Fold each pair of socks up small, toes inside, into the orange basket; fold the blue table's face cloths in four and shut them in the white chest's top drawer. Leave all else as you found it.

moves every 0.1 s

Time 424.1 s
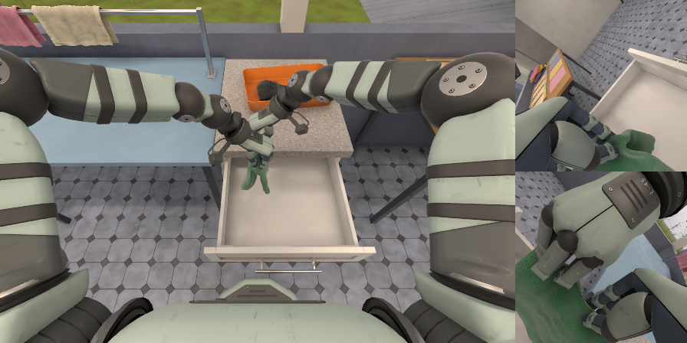C558 R498620356500600499400500500002t514528604i519543606m503542606r489538603e560541305 L498620335500600499400500500002t510473605i518460605m503458606r489461603e424536301 E500557

hold
hold
hold
hold
hold
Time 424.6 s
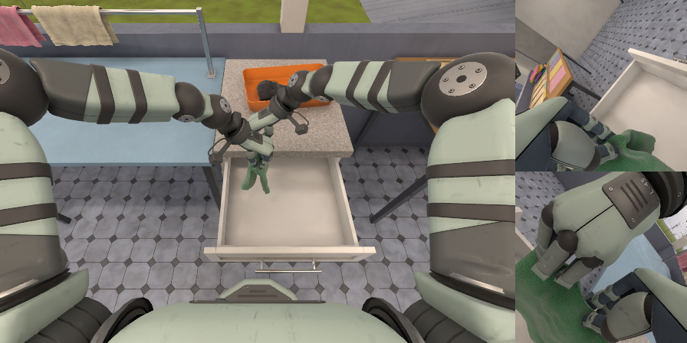C558 R498620356500600499400500500002t514528604i519543606m503542606r489538603e560541305 L498620335500600499400500500002t510473605i518460605m503458606r489461603e424536301 E500557

hold
hold
hold
hold
hold
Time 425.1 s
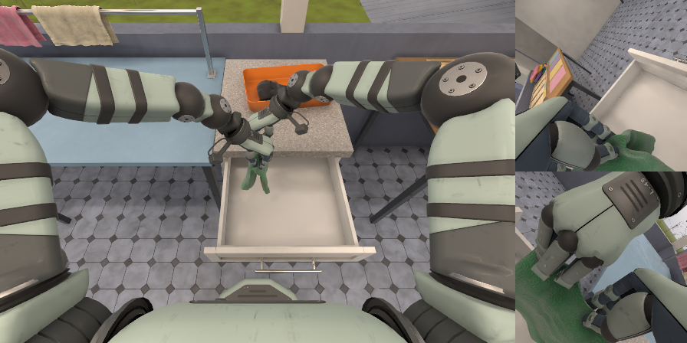C558 R498620356500600499400500500002t514528604i519543606m503542606r489538603e560541305 L498620335500600499400500500002t510473605i518460605m503458606r489461603e424536301 E500557

hold
hold
hold
R494499499501500501500 L494500499501500501500
R487499499501500503500 L487500499501500503500
R483499499501500504500 L482500498501500503500
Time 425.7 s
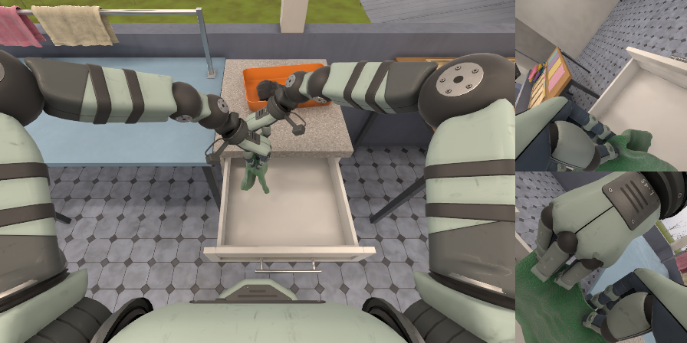C558 R495620355498600500400498500002t514528604i519543606m503542606r489538603e559542305 L495620335498600500400498500002t510473605i518460605m503458606r489462603e423535300 E500557

R481500499501501504500 L480500498501500504500
R479501499502501504500 L479501499501500504500
R479501499502500504500 L478501499501500505500
R478501499501500505500 L477501498501500505500
R477502499501500506500 L477501499502500505500
